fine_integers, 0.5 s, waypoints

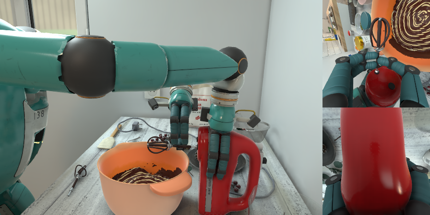R 592 -244 907, -8 2 -100, -27 -96 1, 70, tips 0 -43 146, 12 43 147, -12 46 147. L 507 -248 956, -18 -75 -64, 18 61 -77, 0, tips 0 11 130, 12 -5 131, -12 -5 131. Base. Camera 388 -770 1195, 14 95 -27, 99 -15 0
59245,-24365,90657,-31037,4294,1344,7043,0,-4335,14576,1152,4274,14690,-1152,4563,14673,50731,-24756,95623,-3726,-27448,12970,0,0,1103,13046,1151,-500,13143,-1152,-511,13106,0,0,0

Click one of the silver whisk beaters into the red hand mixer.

59284,-24410,90160,-31015,4224,1498,5554,0,-81,13143,1152,849,13853,-1151,1020,13940,51116,-21454,98362,-4021,-27562,12732,3065,0,2411,12971,1152,-2294,13119,-1151,-2340,13090,0,-14,-2
